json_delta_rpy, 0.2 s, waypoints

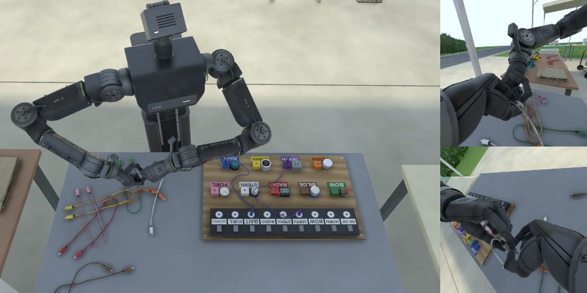R 323 -171 222, -46 80 -39, 78 15 -60, 6, tips 14 26 91, 15 51 92, 6 37 56, -8 35 49, -18 34 45. L 330 -167 237, -51 -42 -75, -43 88 -20, 3, tips 12 -28 105, 13 -49 106, 5 -38 53, -9 -34 48, -18 -34 43. Base. Camera 1162 -169 1436, -57 21 -79, 31 95 3

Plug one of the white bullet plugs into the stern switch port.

{"right": {"position": {"x": -0.1, "y": 0.1, "z": 0.1}, "rotation": {"roll": 0.1, "pitch": 0.0, "yaw": 0.0}, "grip": 0.17, "thumb": {"thumb_x": 0.0, "thumb_y": -5.0, "thumb_z": 0.0}, "index": {"index_x": -1.0, "index_y": 6.3, "index_z": 0.0}, "middle": {"middle_x": 0.0, "middle_y": -1.0, "middle_z": 4.0}, "ring": {"ring_x": 0.0, "ring_y": -2.0, "ring_z": 3.0}, "little": {"little_x": 1.0, "little_y": -1.0, "little_z": 3.0}}, "left": {"position": {"x": 0.0, "y": 0.0, "z": 0.1}, "grip": 0.00, "thumb": {"thumb_x": 1.2, "thumb_y": -12.4, "thumb_z": -3.9}, "index": {"index_x": 2.1, "index_y": 12.8, "index_z": -4.6}, "middle": {"middle_x": 0.0, "middle_y": 0.0, "middle_z": -0.2}, "ring": {"ring_x": 0.0, "ring_y": -1.0, "ring_z": -1.0}, "little": {"little_x": 0.0, "little_y": -1.0, "little_z": 0.0}}}
